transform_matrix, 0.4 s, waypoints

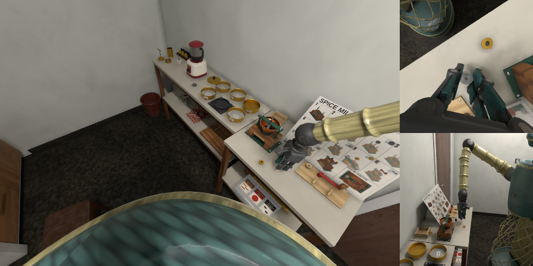R 616 -170 65, 0 1 -100, 97 26 0, 23. Camera 119 33 730, 58 28 -77, 44 -90 0
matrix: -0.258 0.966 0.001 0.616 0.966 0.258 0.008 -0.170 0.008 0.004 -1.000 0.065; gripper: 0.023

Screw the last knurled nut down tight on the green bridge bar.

matrix: -0.713 0.701 0.004 0.668 0.701 0.713 0.005 -0.150 0.000 0.006 -1.000 0.144; gripper: 0.000
